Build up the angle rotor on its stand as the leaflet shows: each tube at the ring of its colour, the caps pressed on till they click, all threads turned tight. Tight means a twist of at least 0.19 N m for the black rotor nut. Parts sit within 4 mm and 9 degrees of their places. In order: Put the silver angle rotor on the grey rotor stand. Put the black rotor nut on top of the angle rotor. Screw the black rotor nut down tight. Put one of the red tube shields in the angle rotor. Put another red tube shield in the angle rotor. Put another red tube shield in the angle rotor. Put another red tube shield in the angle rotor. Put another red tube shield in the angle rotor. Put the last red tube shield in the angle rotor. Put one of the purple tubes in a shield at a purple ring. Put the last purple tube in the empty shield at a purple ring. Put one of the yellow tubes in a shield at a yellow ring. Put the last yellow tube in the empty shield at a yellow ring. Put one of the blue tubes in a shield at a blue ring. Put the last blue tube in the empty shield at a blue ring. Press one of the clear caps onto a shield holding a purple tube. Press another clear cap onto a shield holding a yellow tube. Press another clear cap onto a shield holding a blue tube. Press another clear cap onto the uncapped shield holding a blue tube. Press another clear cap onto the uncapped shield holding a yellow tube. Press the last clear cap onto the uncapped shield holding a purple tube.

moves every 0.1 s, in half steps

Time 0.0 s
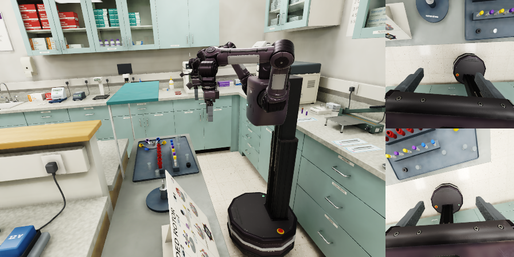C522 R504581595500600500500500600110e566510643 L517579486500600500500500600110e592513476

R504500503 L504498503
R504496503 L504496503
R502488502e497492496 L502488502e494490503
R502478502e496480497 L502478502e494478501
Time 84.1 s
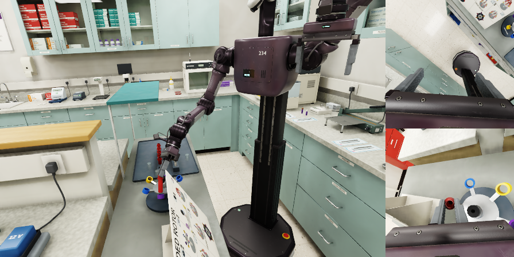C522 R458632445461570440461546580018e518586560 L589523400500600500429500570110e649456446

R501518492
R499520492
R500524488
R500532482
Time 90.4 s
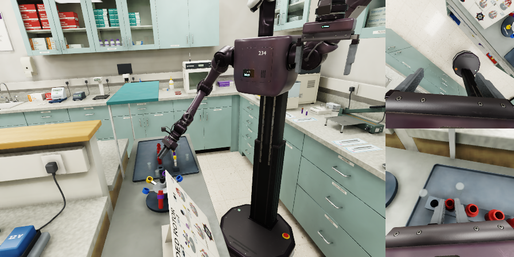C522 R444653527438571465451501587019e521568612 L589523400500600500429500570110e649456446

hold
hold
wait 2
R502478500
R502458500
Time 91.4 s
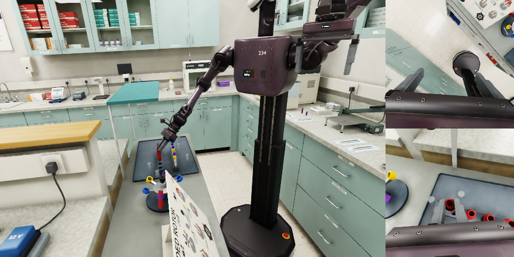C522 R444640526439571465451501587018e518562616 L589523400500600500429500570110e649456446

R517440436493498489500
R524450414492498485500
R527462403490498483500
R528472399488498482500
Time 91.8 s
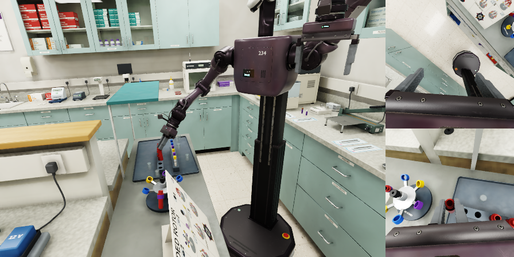C522 R449628505448575459451514586018e516568609 L589523400500600500429500570110e649456446

R528480399488498482500
R528482399488498482500
R528484399488498482500
R530486397488498482500e490534410
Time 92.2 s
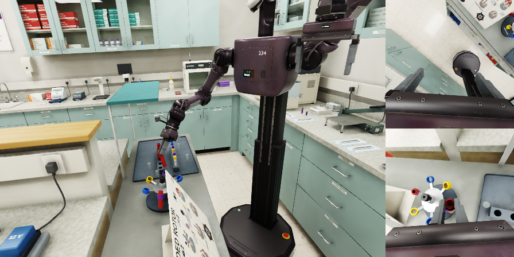C522 R455625482459578452453528584018e516579591 L589523400500600500429500570110e649456446

R532490397488496482500
R532494399488498482500
R536504402488498482500
R539514408490498485500
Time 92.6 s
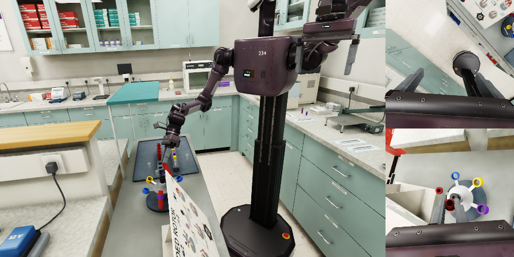C522 R462625460471578445456541580018e515584572 L589523400500600500429500570110e649456446

R536524432493498491500
R528530457497500495500
R517522482498500498500
hold
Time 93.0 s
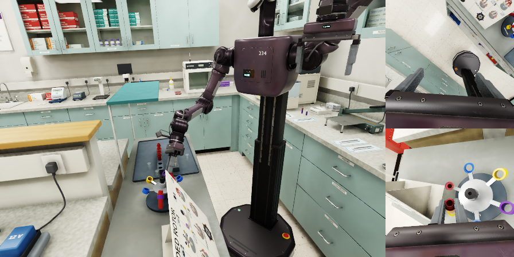C522 R467630451474578443458544579018e516585564 L589523400500600500429500570110e649456447

hold
hold
hold
hold
hold
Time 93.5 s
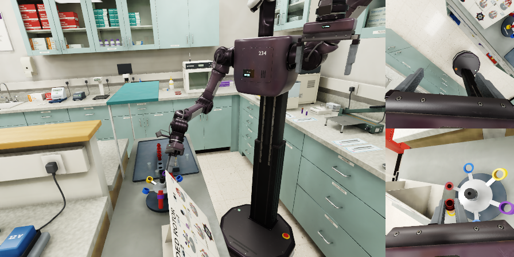C522 R467630451474578443458544579018e516585564 L589523400500600500429500570110e649456446

R499498504
hold
R499498504
hold
hold
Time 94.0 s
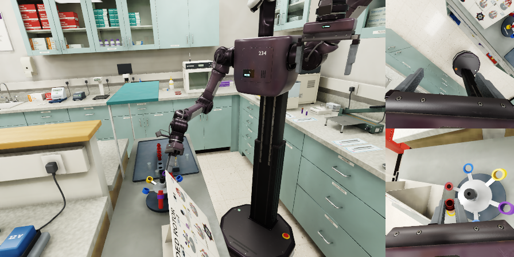C522 R467630451474578443458544579018e516585564 L589523400500600500429500570110e649456446

R504506501498502500500
R508514499496502499500
R510518497
R511520495
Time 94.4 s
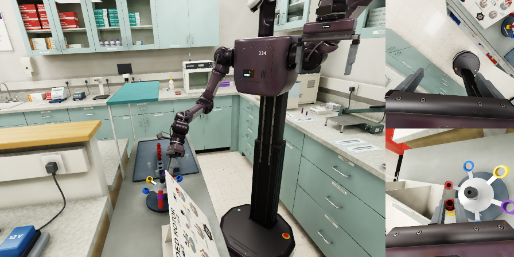C522 R468633450474577442458545579018e517586565 L589523400500600500429500570110e649456446

R515526494
R519534493
R521538491
R521536491
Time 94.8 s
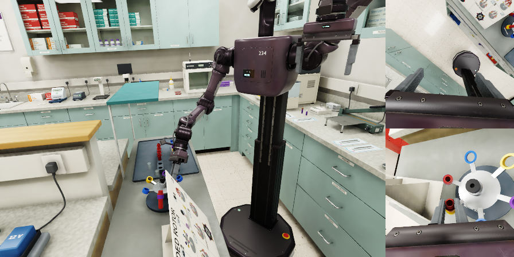C522 R471639449474577442458545579018e518586564 L589523400500600500429500570110e649456446

R517530494
R512522498500500500512
R508512499
hold
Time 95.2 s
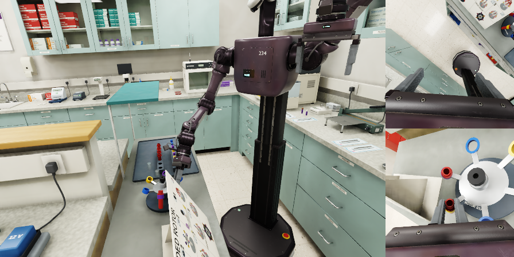C522 R475646447474577442458545579018e519587562 L589523400500600500429500570110e649456446

hold
hold
hold
hold
hold
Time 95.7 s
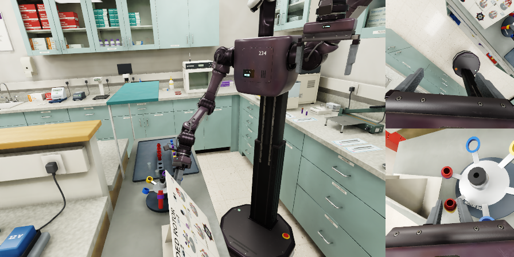C522 R475646447474577442458545579030e519587562 L589523400500600500429500570110e649456446

R488480515e487494506
R476462531502500500500
R468466558506498503500
R467480582512496504500
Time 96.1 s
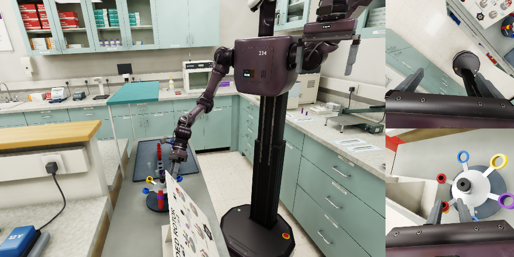C522 R469640456474579444457542580030e517585568 L589523400500600500429500570110e649456446

R463488596514496504500
R464494598513498506500
R468500599513498506500
R468502599514496504500
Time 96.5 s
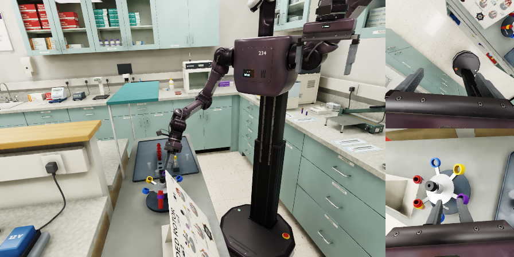C522 R463639474472583451454533583030e516583581 L589523400500600500429500570110e649456446

R468504599514496504500e487478553
R468506599514496504500e486474555
R468504599513498506500e491472551
R470504599513498506500
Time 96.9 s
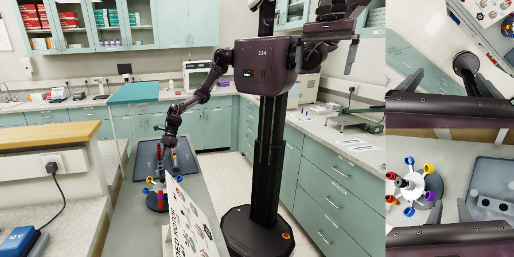C522 R455640499469586460451521584030e514577594 L589523400500600500429500570110e649456446

R473504597516496504500
R471504597516496504500
R469506597513496506500
R471508597513498506500
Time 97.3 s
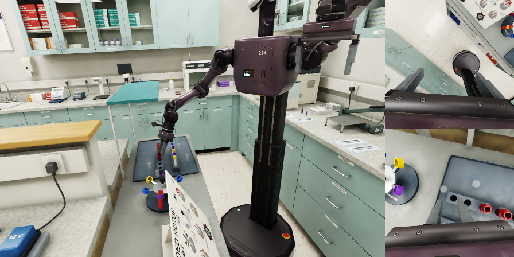C522 R448642520467589469447510584030e513570605 L589523400500600500429500570110e649456446

R471510597514498504500
R473514591514496504500
R480522572512498504500
R485524548508500503500
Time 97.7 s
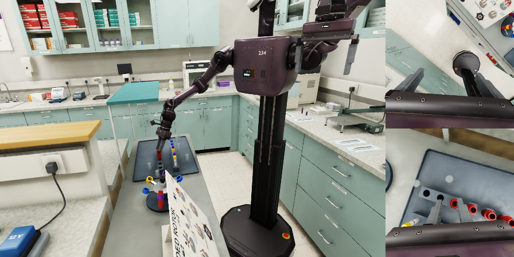C522 R442646538465591476446501584030e513563612 L589523400500600500429500570110e649456446

R495516524
hold
R504498501
hold
hold
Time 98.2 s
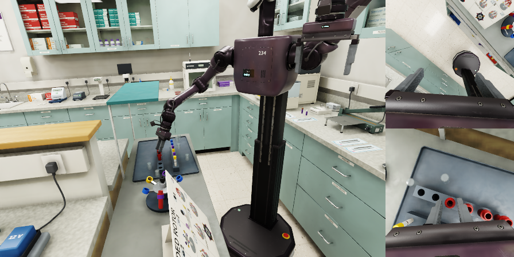C522 R441647540465591477446500584030e514563613 L589523400500600500429500570110e649456446

hold
hold
R504498499
hold
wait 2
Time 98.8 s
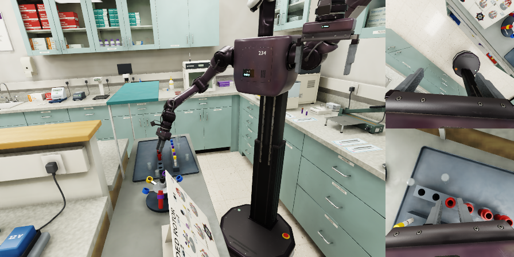C522 R442647539465591477446500584030e514563613 L589523400500600500429500570110e649456446

R502512500
R502526500
R502528502500500502500
R502522500
